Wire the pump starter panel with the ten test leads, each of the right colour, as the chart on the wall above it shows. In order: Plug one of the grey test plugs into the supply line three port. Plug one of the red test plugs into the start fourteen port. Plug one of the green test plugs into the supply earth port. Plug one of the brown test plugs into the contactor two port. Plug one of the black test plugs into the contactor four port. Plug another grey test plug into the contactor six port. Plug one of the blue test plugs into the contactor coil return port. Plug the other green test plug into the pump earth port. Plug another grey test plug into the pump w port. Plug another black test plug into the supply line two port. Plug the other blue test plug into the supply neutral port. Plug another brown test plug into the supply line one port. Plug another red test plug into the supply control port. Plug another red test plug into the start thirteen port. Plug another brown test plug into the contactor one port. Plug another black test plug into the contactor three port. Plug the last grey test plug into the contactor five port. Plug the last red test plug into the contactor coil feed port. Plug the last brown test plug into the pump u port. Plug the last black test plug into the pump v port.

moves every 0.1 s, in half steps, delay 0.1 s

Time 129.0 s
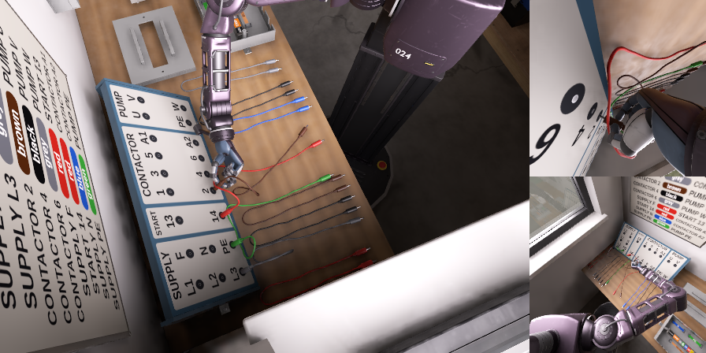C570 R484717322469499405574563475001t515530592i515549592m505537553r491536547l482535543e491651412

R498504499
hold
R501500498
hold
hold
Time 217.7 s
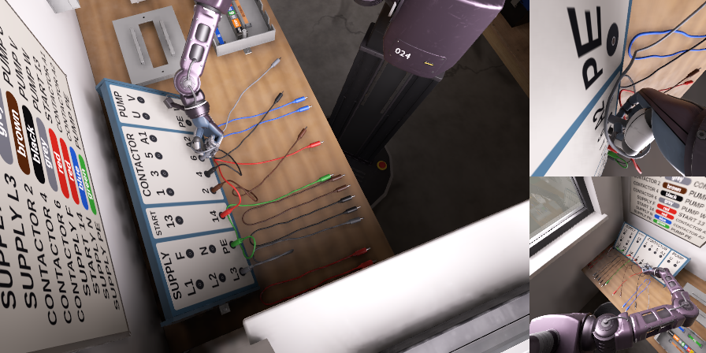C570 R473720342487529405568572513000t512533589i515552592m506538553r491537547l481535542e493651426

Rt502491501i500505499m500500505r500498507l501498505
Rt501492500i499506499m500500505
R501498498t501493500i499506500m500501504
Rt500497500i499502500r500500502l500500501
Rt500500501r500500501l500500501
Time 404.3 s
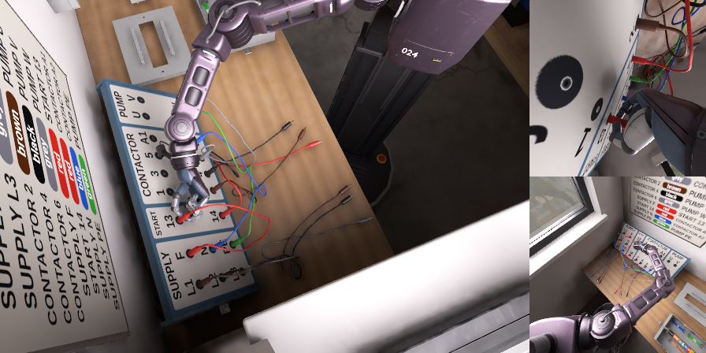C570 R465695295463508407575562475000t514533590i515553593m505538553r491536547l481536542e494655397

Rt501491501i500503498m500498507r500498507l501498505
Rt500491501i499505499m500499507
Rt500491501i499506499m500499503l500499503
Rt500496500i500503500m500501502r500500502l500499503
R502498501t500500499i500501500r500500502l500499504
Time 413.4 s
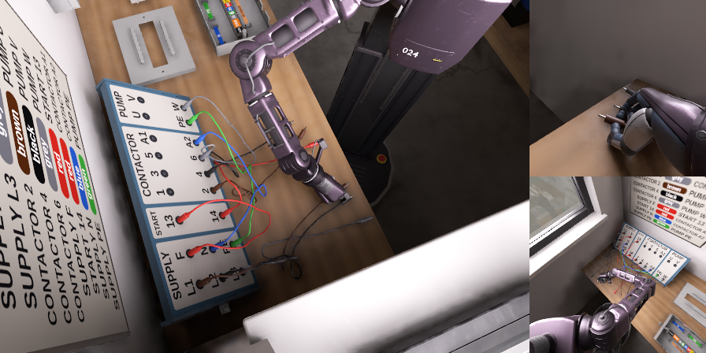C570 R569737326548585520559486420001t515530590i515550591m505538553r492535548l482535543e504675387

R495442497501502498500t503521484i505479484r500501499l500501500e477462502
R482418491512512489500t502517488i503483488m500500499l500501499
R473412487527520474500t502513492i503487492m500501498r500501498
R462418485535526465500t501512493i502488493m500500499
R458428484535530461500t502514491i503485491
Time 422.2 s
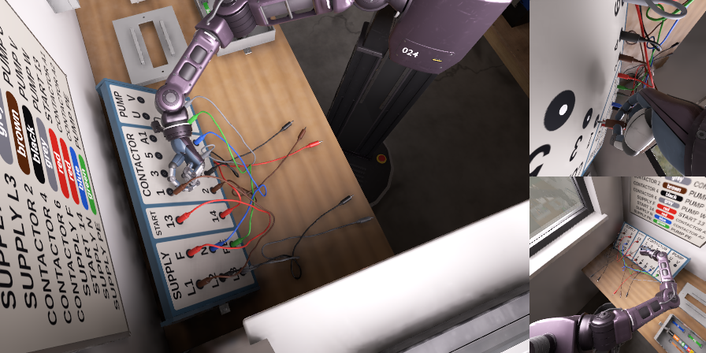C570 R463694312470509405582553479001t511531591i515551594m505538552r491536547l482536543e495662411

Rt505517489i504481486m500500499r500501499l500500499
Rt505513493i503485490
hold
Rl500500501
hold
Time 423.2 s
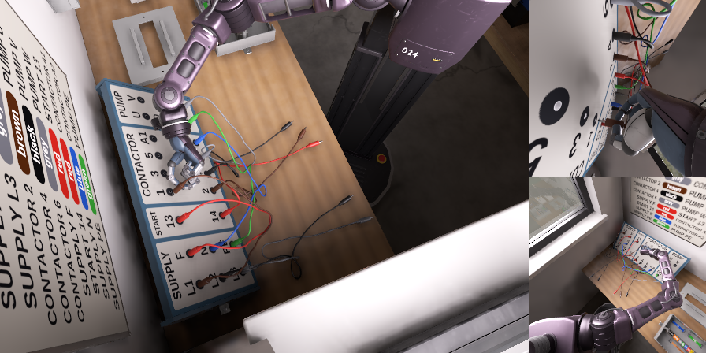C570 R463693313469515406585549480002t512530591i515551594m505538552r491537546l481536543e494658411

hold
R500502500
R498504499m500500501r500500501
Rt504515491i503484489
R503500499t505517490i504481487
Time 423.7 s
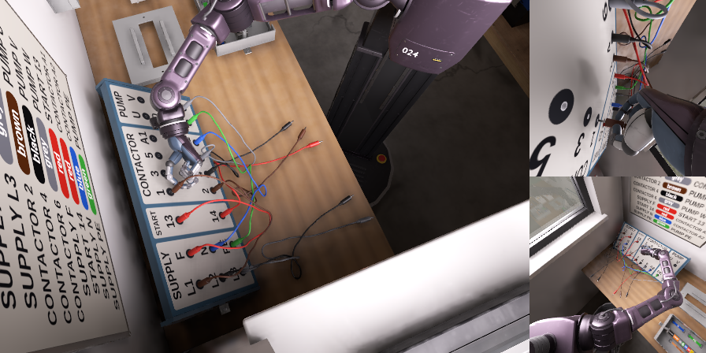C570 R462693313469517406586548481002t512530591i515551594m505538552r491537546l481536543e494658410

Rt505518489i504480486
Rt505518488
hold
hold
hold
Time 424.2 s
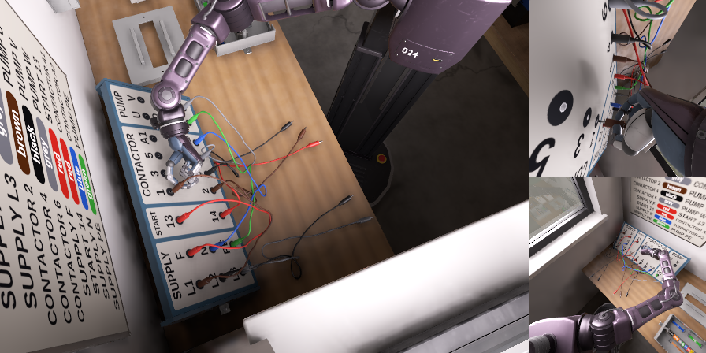C570 R462693313469517406586548481001t512530591i515551594m505538552r491537547l481536543e494658410

Rt504516491i503483488
R504496501t504513493i503485490
R506494502
R507494497496498499500
R507496493492496497500
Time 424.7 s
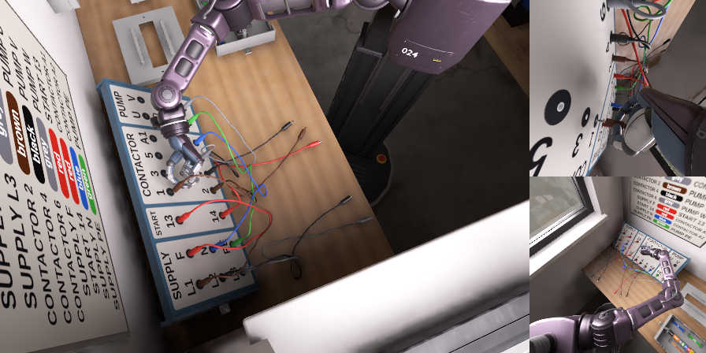C570 R463693313469517406586548481002t512530591i515551594m505538552r491537547l481536543e493657411

R507500490492494497500
R504502491
R499502494
hold
R500502500
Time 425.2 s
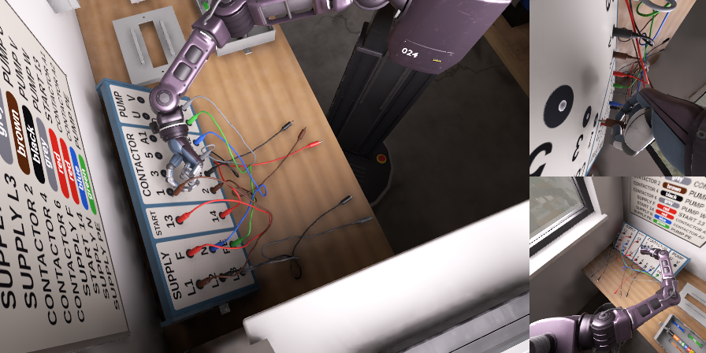C570 R463693311472514405587546481002t512530591i515551594m505538552r491537547l481536543e494660408

R498502499
hold
R497504498t505516490i504482488
R501500498t505520487i505479484
hold
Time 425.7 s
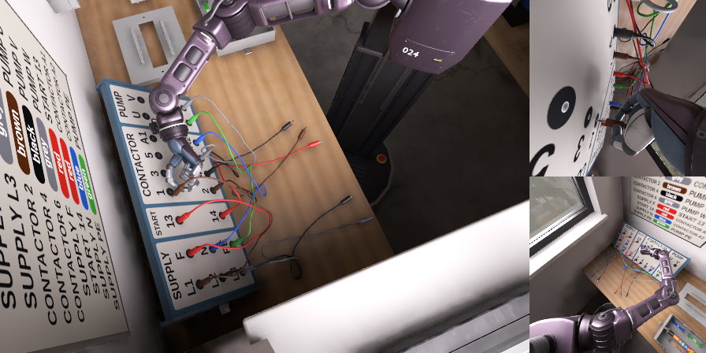C570 R463693311472513405587546481002t512530591i515551594m505538552r491537547l481536543e494660408

hold
hold
hold
hold
R500500500t506523484i505477481
R499500502t507525482i506475479
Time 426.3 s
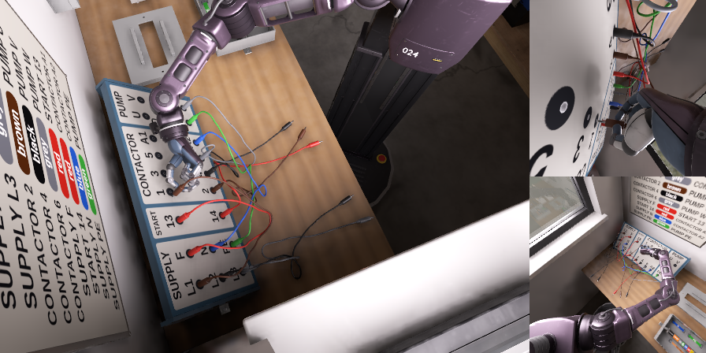C570 R463693311472514405587546481001t512531591i515551594m505538552r491537547l481536543e494660408

R498500503t507525480i506474477
R498500503
R499500504
Rt507525481
hold
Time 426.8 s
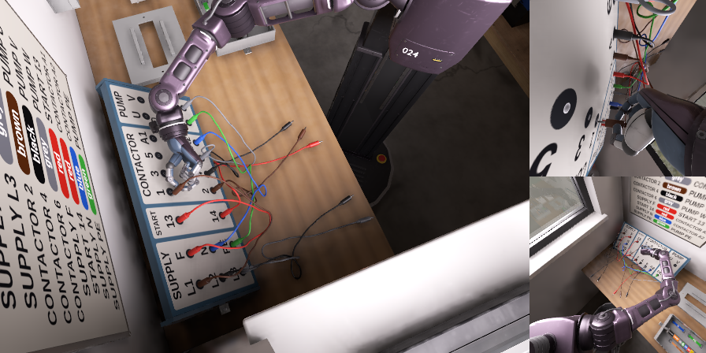C570 R462693312472514405587546481001t512531591i515551594m505538552r491537547l481536543e494660409

hold
R503498502
R505494503
R506494502t507524482i506474479
Rt506520486i505478483m500500499r500500499l500500499
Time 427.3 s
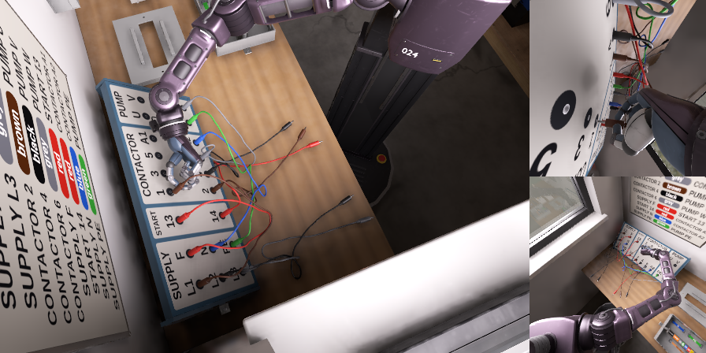C570 R463693312472514405587546481001t512531591i515551594m505538552r491537547l481536543e494659409

Rt505516490i503481487
Rt504514492i503484489
Rl501500500
Rt504514492m500500501
hold
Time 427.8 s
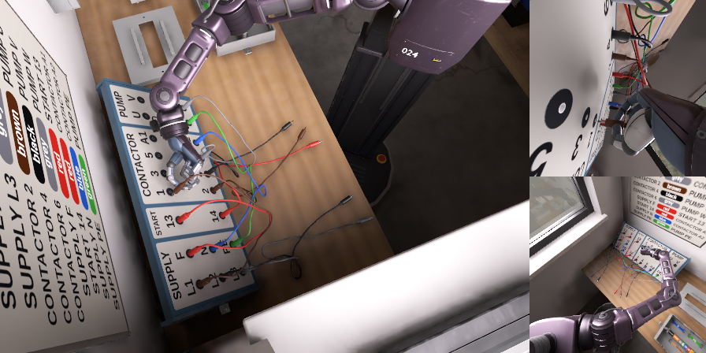C570 R463693312472514405587546481001t512531591i516551594m505538552r491537546l481536542e494659410

R502496501506504499500
R501496503511506498500e493478503
R498498503
R499502502503502499500
R498504499
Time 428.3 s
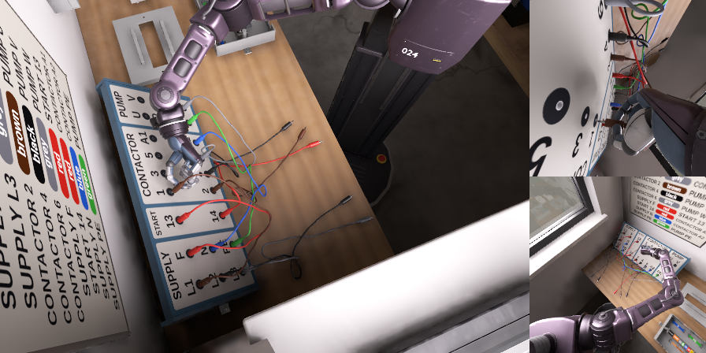C570 R462693313470519407587546481001t512531591i516551594m505538553r491537546l482536542e493656410

hold
R503498499r500500501
Rt505517490i504482487
hold
Ri504482488
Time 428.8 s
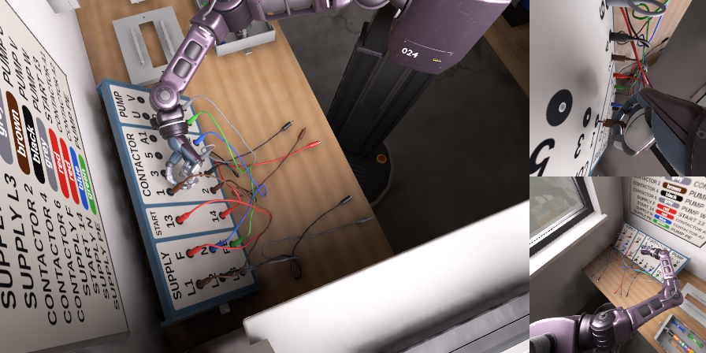C570 R462693313469518407587546481001t512530591i515551594m505538553r492537547l482536542e493657410

Rt505517490
hold
Rt505516490
Rt504514492i503484490
R500500500
hold
Rt504516491i502483488
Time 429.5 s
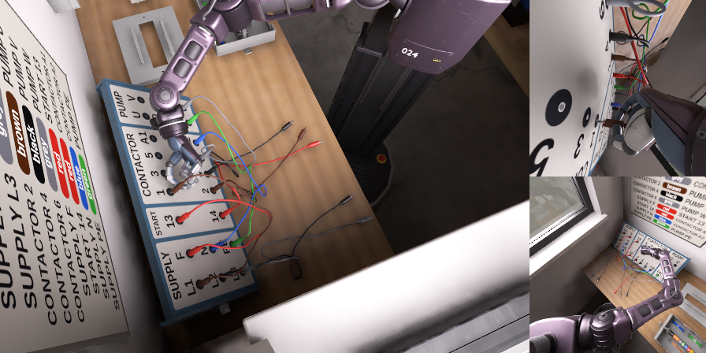C570 R462693313470518407587546481001t512531591i516550594m505538553r492537547l482536542e493657410

Rt505518489i502481486
Rt505521486i503478483
R501502498t506523484i504476481
Rt507524483i505476480
Rt507523484i505476481
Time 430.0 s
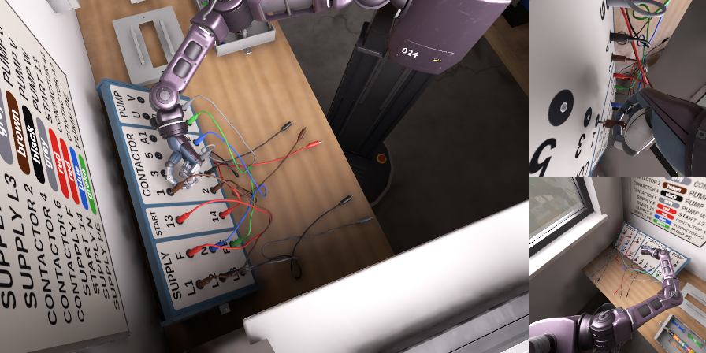C570 R462693313470518407587546481001t511531591i516550594m505538553r492537547l482536542e493657409

Rt508525481i506474478
R501498498t508526480i506474477
R504496501i506474476
R508492503
Rt507523484i505476481r500500499
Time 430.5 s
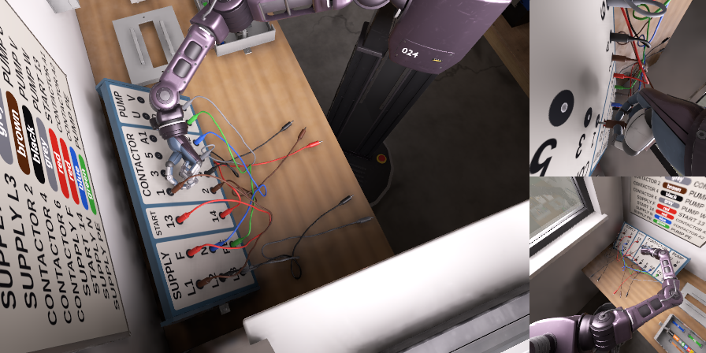C570 R462693313469518407587546481001t511531591i515550594m505538553r492537547l482536542e493657410

Rt506519488i504480485m500500499
Rt506514491i503484489
hold
Rt505514492
R504498501503500499500
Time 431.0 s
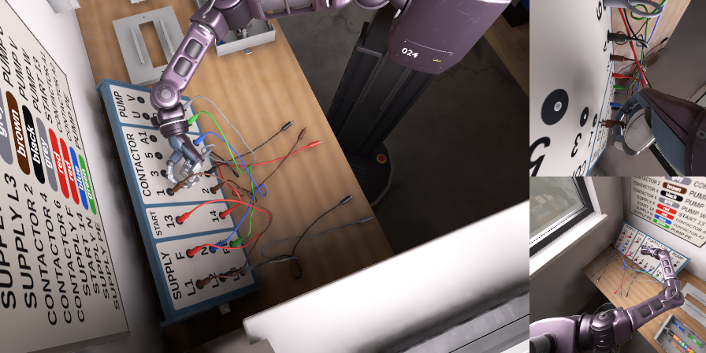C570 R463692313469518407587546481002t511530591i515550594m505538552r492537546l482536542e493656411

R504498505507502497500
R500500507508504496500
R497502505
hold
R501504498
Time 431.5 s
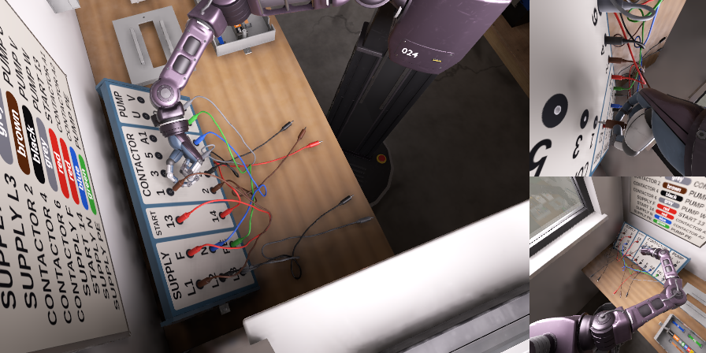C570 R462693314468523408587545481002t511530591i515550594m505538552r492537546l482536542e492653410

R499502497
R498502499
R498502499
R498502499
R498502499
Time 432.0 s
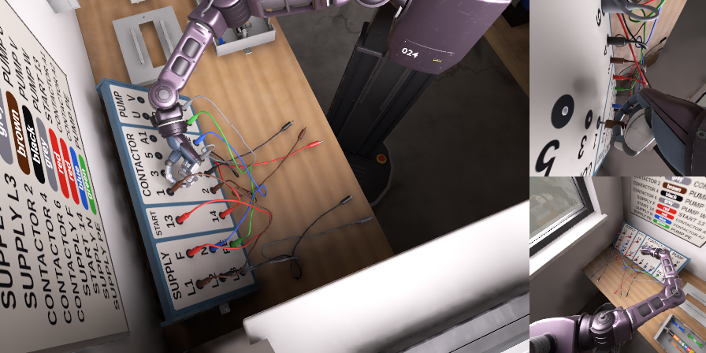C570 R461694314468523408587545481001t511530591i515550594m505538552r492537546l482536542e492653410

R498502499
Rt506516491i504483489m500500501
Rt506518489i504481486
R499502497t507521487i505479484
Rt507523484i505477481
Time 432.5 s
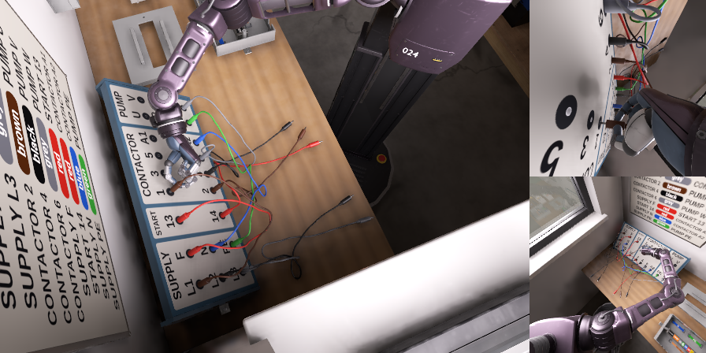C570 R461694314468523408587545481001t511530591i515550594m505538552r492537546l482536542e493654409

R500500500t508525482i506475479
hold
hold
hold
hold
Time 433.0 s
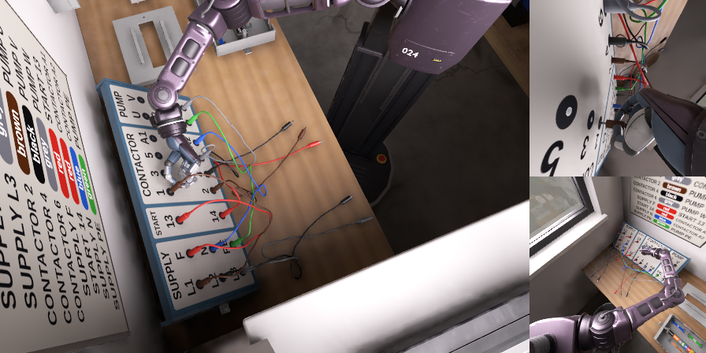C570 R461694314468523408587545481001t511531591i515550594m505538553r492537546l482536542e493654409

R501500498
R502502497501504506500t509528477i507472474
R500504493503510514500i507472473
R498506492507514519500
R498506492509516523500
R494508494510514518500
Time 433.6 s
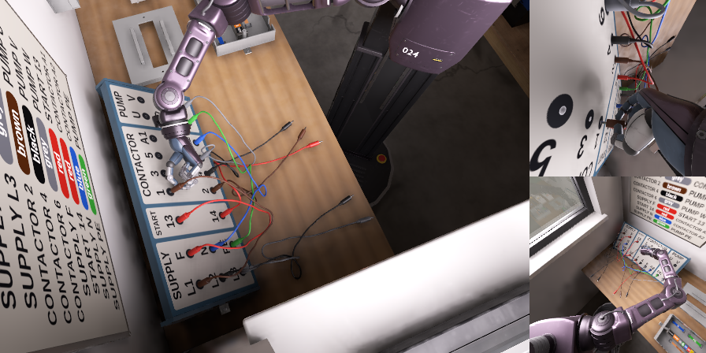C570 R461694313462522410583552478000t511533590i515552594m505538553r492537546l482536542e492651410

R488508497509510508500
R479506498506508502500t507519486i508466470
R487504498t503508503i504482485
R491504499503502499500
hold
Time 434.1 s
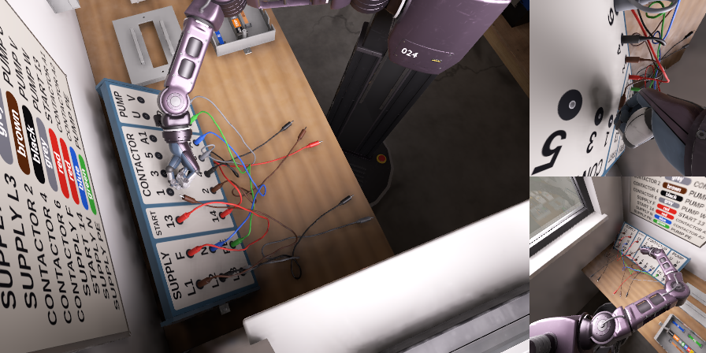C570 R458696312453524415577559474000t515549577i517539588m505538552r492537546l482536542e491644408

Ri505481482r500500501
Rt503508500i505480480
hold
Rt502505503i504483485m500500498r500501498l499500499
Rt501502505i503486489
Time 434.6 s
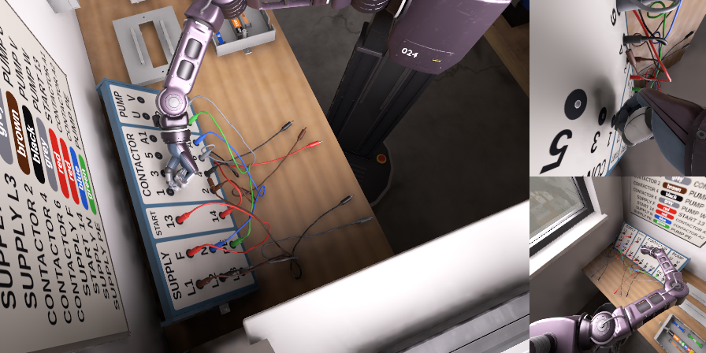C570 R457697312453525415577559475000t516549578i517540590m505538553r492537547l482536542e491644407

Rt501498507i502491492l500501499
R504496501t500494509i501495495m500501498r499501498l500501499
R511488502t499491511i500499499l500501499
R517482507501498503500t499489511i500501500m500500501r499500500l500499501
R521480509499492512500t499490510i500500499m500499504r500499503l501498503
R519482510502486523500m500498505r500499504l502498504
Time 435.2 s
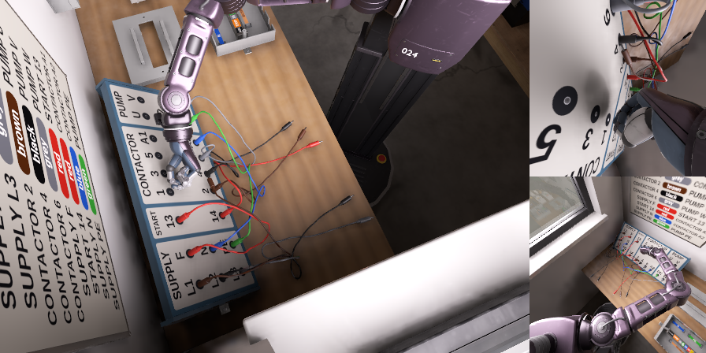C570 R459695313454524415576560475000t516546581i516542592m505539550r491537545l481536541e491642408

R518482509503482528500m500499504r501499504
R516482508502480530500m500499503r500499502l501499502
R517480507502480530500t499492508i500497497r500499502
R519480508501480532500m500500502l500500501
R519480508502480533500
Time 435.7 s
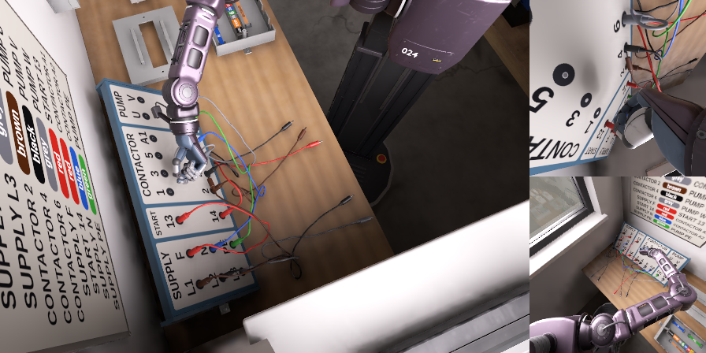C570 R463690314463515408562577487000t515546581i516543593m505537556r491535550l482534545e491639413

R519482508502480530500m500500501
R517482507502480530500
R517480507502480530500
R517480507502480530500
R519480508503480531500
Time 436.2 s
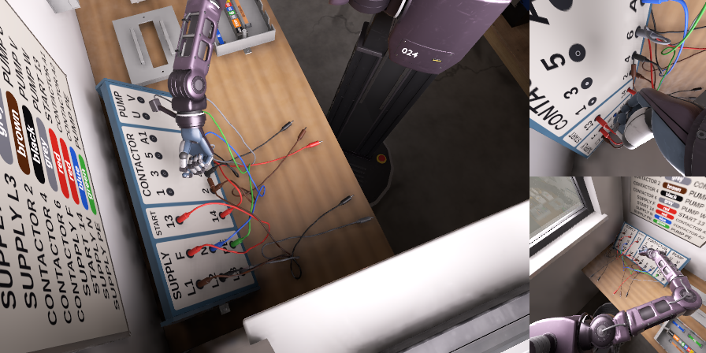C570 R468685316478508403539592499000t515546581i516542593m505537557r491535551l482534546e491638418

R519480508503480531500
R517482507503480528500
R512488503501488517500
hold
R504498498499500502500
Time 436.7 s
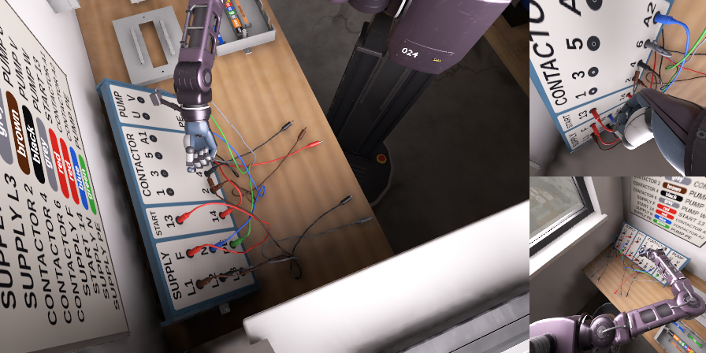C570 R471682318489506401520598504000t515546581i516542593m505537557r491535551l482534546e491637421

hold
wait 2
R501496498499498504500
R500494493498494513500
R499490487496490524500
R498484482492488533500
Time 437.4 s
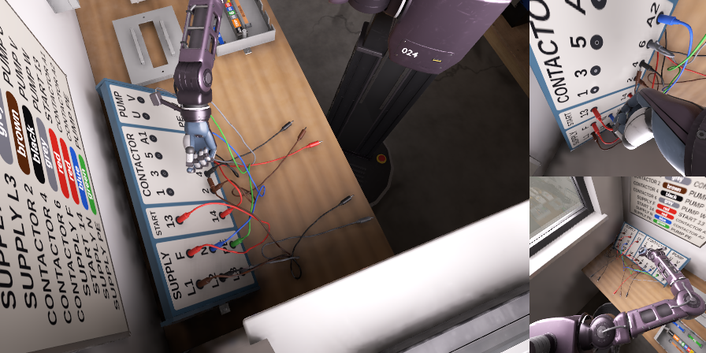C570 R471681317490505401517599503000t515546581i516542593m505537557r491535551l482534546e491637421

R498478477490484541500
R502472472487478552500e496494488
R505466467486474561500e496492485
R513458463485468569500e497494483
R525454459483464577500e497496483
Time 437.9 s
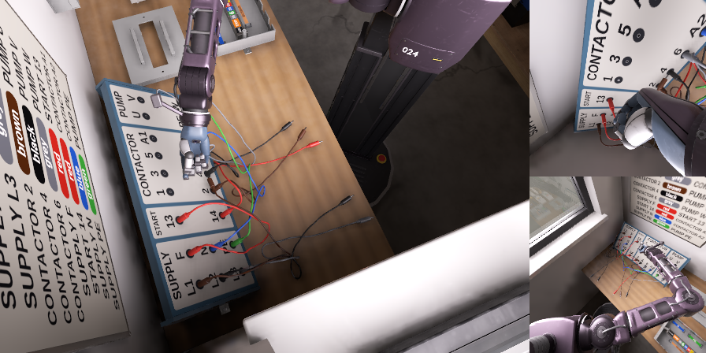C570 R471674310509495401473596492000t515546581i516542593m505537557r491535551l482534546e491636417

R538450458480458585500e498494482
R554450459478452588500
R569452461476446594500
R584458467475442599500
R599466474473436602500
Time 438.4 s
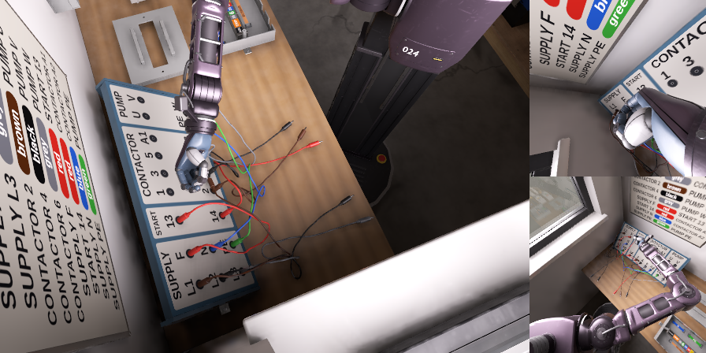C570 R482664301547498412428556461000t515546581i516542593m505537557r491535551l482534546e490635413

R610478486471430606500e499488473
R615496500471424606500e499494476
R617518512474422605500
R609534527475418606500
R597550538477416604500
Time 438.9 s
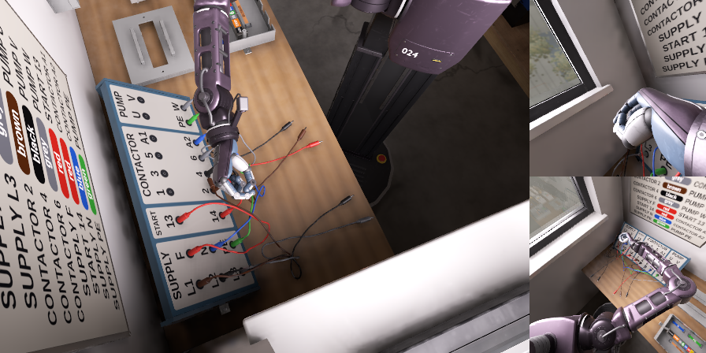C570 R512663301575546452460473412000t515546581i516542593m505537557r491535551l482534546e490632405

R578562549479414601500e502486475
R555572555482412596500e502492475
R530578560486412594500e502494475
R506578559488414590500
R484574557493416587500
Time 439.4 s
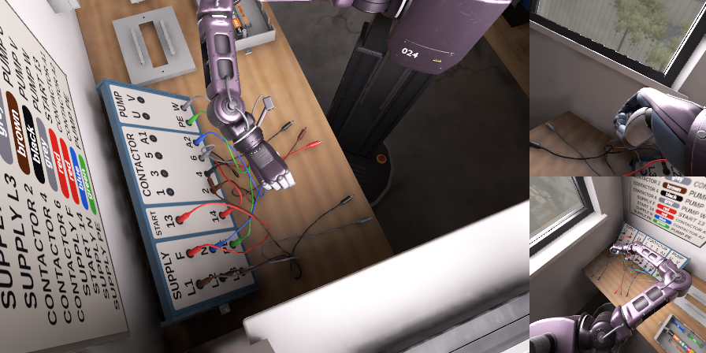C570 R525679313542589483549462422000t515546581i516543593m505537557r491535551l482534546e491629400

R466564552498422580500
R451552545503426576500e504488479
R441540538504432570500
R435528529507438565500t500493508
R435518522507446558500
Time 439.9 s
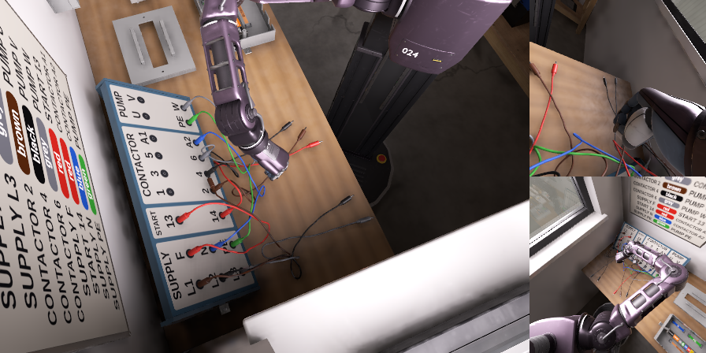C570 R514695326484598489596513476000t515545581i516543593m505537557r491535551l482534546e492626395

R440508515508454553500
R446500510508462546500e503494492
R453496505508468539500
R463496505506476530500
R473494501505482522500
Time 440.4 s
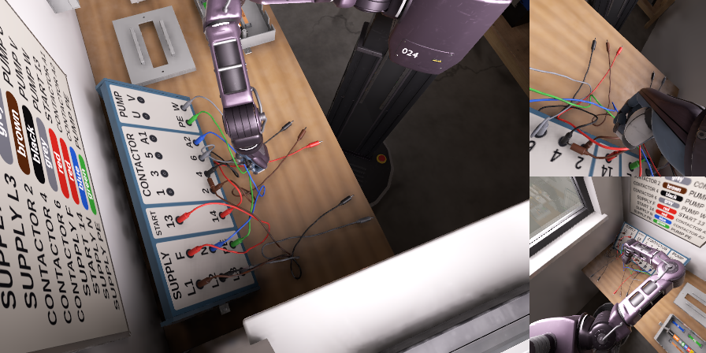C570 R497697329450585482584553514000t515545582i516543593m505537557r491535551l482534546e493623391

R484494502503490514500
hold
hold
R503500499500500500500
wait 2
R492510497e497514501
